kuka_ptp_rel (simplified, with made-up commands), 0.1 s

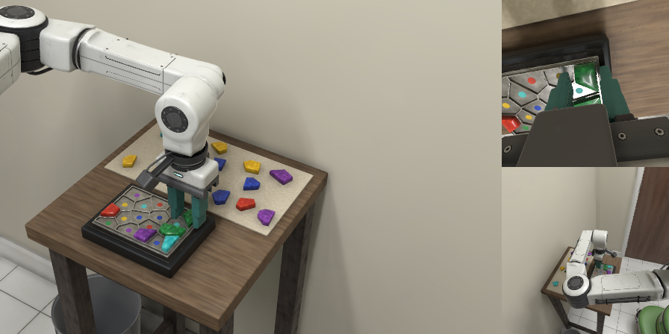R joints -4 85 96 111 -83 -87 -84, 578 -315 50, 0 0 -100, -40 -92 0, 35. Torso joints 395. Base. Camera -245 -476 836, 78 5 -63, 10 -99 4

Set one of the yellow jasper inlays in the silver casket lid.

GRIP(39.9)
